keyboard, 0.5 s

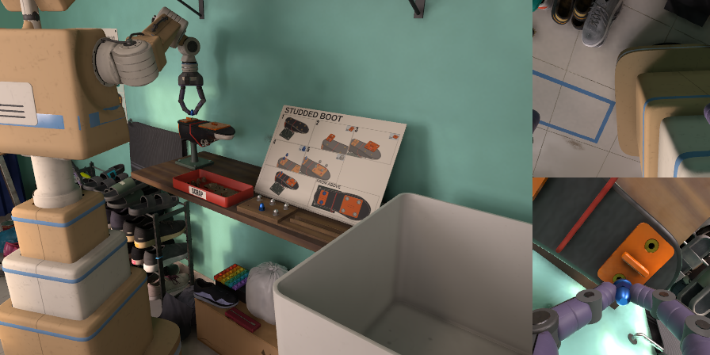R -279 316 1564, 0 100 -1, -100 0 2, 7, tips 0 -11 146, 0 13 146. L -742 543 1419, 0 100 0, 97 0 -26, 126, tips 0 75 146, 0 -74 147. Base. Camera 1269, 0 35 94, 100 0 0

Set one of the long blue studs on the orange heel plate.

R> d1 f1 s3 x7
